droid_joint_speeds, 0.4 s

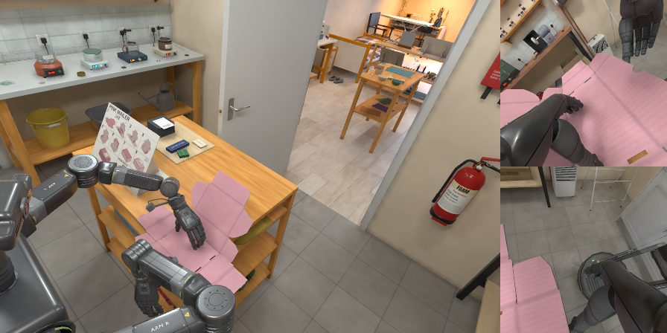R joints 93 23 -99 124 85 -96 -118, 344 -76 838, 47 19 -86, -62 -62 -48, 96, tips 12 -9 124, 21 106 124, 4 106 125, -13 107 122, -28 104 102. L joints 97 27 -103 76 126 -52 -55, 537 37 864, 1 -3 -100, 0 100 -3, 96, tips 16 14 122, 21 -105 124, 5 -105 124, -13 -107 122, -28 -104 102. Torso joints 232. Base. Camera 98 -566 1807, 63 49 -60, 67 -73 11

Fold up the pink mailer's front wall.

[0.24, 0.02, 0.13, -0.43, 0.41, -0.18, -0.53, 0.00, 0.008, -0.007, -0.003, 0.000, 0.000, 0.000, 0.000, 0.000, 0.000, 0.000, 0.000, 0.000, 0.000, 0.000, 0.000, 0.01, 0.00, 0.00, 0.01, 0.00, 0.00, 0.01, 0.00, -0.003, -0.003, 0.001, 0.000, 0.000, 0.000, -0.001, -0.003, 0.003, 0.000, 0.000, 0.000, 0.000, 0.000, 0.000, -0.003, 0.000, 0.000, 0.000]
